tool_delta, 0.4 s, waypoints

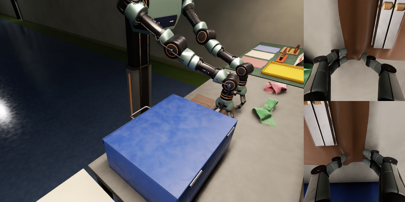R 373 612 766, -1 100 1, 75 1 -66, 39, tips 0 -29 145, 12 28 146, -12 27 146. L 508 612 923, -2 100 1, -75 -2 66, 33, tips 0 26 145, 12 -25 146, -12 -25 146. Base. Camera 1458, 0 54 84, 100 0 0

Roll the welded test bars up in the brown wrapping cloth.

R500494505500500500502t500499500i500501500m500501500 L499509504500500500501t500500500i500500500m500500500 B500500500
